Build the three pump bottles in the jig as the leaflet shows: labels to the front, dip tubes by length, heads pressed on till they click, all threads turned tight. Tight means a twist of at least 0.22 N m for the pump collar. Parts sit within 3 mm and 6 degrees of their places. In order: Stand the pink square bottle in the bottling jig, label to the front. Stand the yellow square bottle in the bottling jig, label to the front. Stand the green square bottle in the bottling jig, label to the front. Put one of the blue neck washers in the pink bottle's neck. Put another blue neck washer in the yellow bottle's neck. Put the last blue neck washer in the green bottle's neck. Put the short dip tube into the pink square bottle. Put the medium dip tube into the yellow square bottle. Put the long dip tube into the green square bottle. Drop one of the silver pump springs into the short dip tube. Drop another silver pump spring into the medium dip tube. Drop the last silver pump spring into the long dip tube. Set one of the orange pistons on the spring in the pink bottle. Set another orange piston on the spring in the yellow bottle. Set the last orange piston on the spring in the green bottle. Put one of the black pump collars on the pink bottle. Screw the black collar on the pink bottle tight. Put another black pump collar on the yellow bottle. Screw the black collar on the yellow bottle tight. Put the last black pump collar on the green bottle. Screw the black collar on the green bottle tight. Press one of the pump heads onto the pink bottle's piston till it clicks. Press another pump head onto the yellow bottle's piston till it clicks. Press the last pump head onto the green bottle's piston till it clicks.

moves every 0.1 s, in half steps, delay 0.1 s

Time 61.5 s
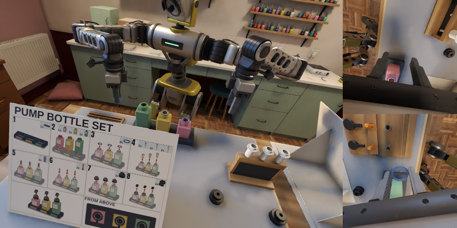C538 R462594384500600500480500598035e414547434 L567581367500600500487500401045e627548399

R602468472498476499500
R591480476498478499500
R556506485500486500500
R522526493500494500500
R503522497
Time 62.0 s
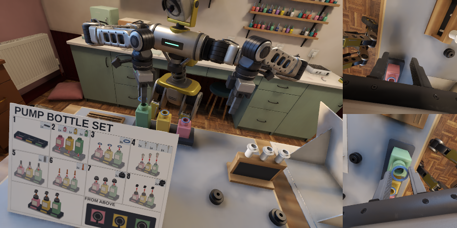C538 R483589379499600501462499593035e429545424 L567581367500600500487500401045e628548399

R500508500
hold
hold
R497506500
R497512500
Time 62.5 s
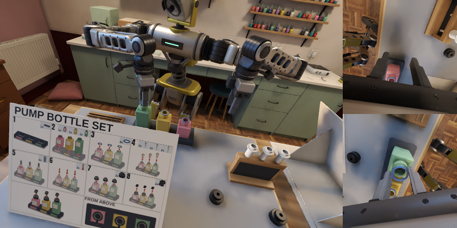C538 R484591379500600500462500593035e428546424 L567581367500600500487500401045e628548400

R500514500
R500512500
hold
R500502500500500500510
hold
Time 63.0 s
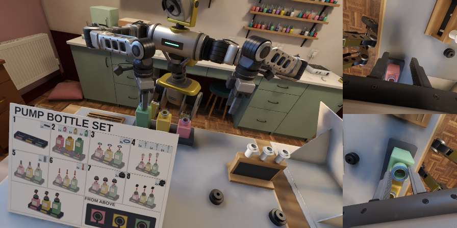C538 R483594379500600500462500593035e428547424 L567581367500600500487500401045e628548400

hold
hold
hold
R500498500
R500496500
hold
